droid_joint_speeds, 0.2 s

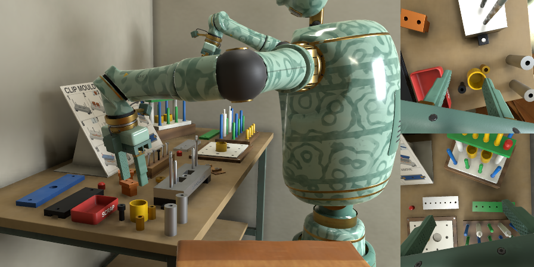R joints 104 47 -69 83 123 -116 54, 609 -297 1103, 32 12 -94, 34 -94 0, 110. L joints 94 94 -92 104 132 -100 -65, 367 491 913, -5 -20 -98, -97 25 -1, 52. Torso joints 277. Base. Camera -177 1209 1198, 45 -87 -20, -88 -47 1

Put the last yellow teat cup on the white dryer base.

[0.00, 0.00, 0.00, 0.00, 0.00, 0.00, -0.01, 0.00, -0.09, 0.07, -0.04, -0.26, 0.02, 0.02, -0.69, 0.53, 0.000, 0.000, 0.000, 0.00]
